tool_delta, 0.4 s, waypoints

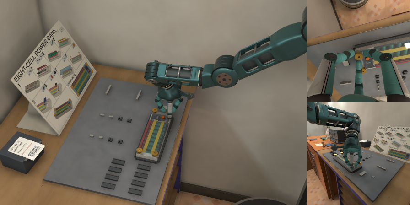R 59 1208 1234, 0 100 -1, -85 -1 -52, 26, tips 0 -22 153, 18 11 152, -19 11 152. Base. Camera 1267, 0 68 73, 100 0 0

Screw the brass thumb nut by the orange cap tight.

R501500500501500388501t500500500i500500500m500500500 B500500500
